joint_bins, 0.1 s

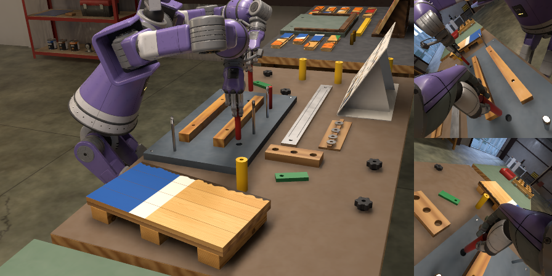R joints 137 33 -112 126 -86 109 -3, 390 -172 139, 0 0 -100, 2 -100 0, 10, tips 15 34 124, 24 57 125, 6 60 125, -10 44 55. L joints 97 70 -62 113 119 -82 -60, 394 216 165, 0 0 -100, 20 98 0, 10, tips 15 -33 124, 24 -57 126, 6 -60 125, -10 -42 56. Torso joints 403. Base. Camera 555 -1596 716, -17 89 -42, 99 16 -5

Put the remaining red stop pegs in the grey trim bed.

128 128 128 128 128 128 128 0 128 128 128 128 128 128 128 128 128 128 128 128 124 130 126 128 126 131 124 0 127 129 129 128 128 128 128 129 128 128 127 127 128 128 128 128
